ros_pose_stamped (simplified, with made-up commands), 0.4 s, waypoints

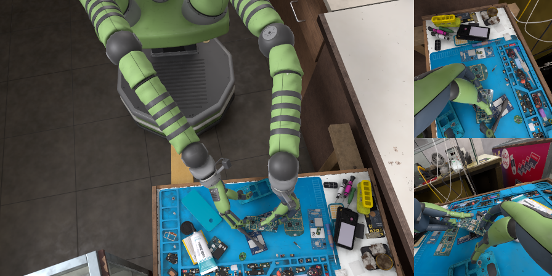R 846 261 45, 6 72 -69, 98 -18 -10, 65, tips 15 1 145, 23 81 144, 6 81 144. L 906 318 55, 39 -51 -76, 2 -83 56, 20, tips 17 -16 147, 15 -66 144, 6 -35 80. Camera 1113 156 1153, -42 -1 -91, 6 100 -4
right_pose: {position: {x: 0.8455, y: 0.2607, z: 0.0445}, orientation: {x: -0.720, y: -0.573, z: -0.271, w: 0.284}}
right_gripper: {position: 0.0645}
right_thumb: {thumb_x: 0.0153, thumb_y: 0.0015, thumb_z: 0.1451}
right_index: {index_x: 0.0231, index_y: 0.0807, index_z: 0.1441}
right_middle: {middle_x: 0.0060, middle_y: 0.0813, middle_z: 0.1438}
left_pose: {position: {x: 0.9063, y: 0.3185, z: 0.0555}, orientation: {x: 0.937, y: 0.070, z: 0.188, w: 0.287}}
left_gripper: {position: 0.0196}
left_thumb: {thumb_x: 0.0165, thumb_y: -0.0156, thumb_z: 0.1467}
left_index: {index_x: 0.0146, index_y: -0.0657, index_z: 0.1435}
left_middle: {middle_x: 0.0062, middle_y: -0.0346, middle_z: 0.0800}

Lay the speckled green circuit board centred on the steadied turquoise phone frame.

right_pose: {position: {x: 0.8423, y: 0.2578, z: 0.0493}, orientation: {x: -0.702, y: -0.593, z: -0.268, w: 0.289}}
right_gripper: {position: 0.0455}
right_thumb: {thumb_x: 0.0153, thumb_y: 0.0125, thumb_z: 0.1461}
right_index: {index_x: 0.0231, index_y: 0.0687, index_z: 0.1441}
right_middle: {middle_x: 0.0062, middle_y: 0.0698, middle_z: 0.1437}
left_pose: {position: {x: 0.9067, y: 0.3196, z: 0.0559}, orientation: {x: 0.937, y: 0.070, z: 0.188, w: 0.287}}
left_gripper: {position: 0.0117}
left_thumb: {thumb_x: 0.0145, thumb_y: -0.0206, thumb_z: 0.1467}
left_index: {index_x: 0.0146, index_y: -0.0607, index_z: 0.1435}
left_middle: {middle_x: 0.0065, middle_y: -0.0341, middle_z: 0.0805}
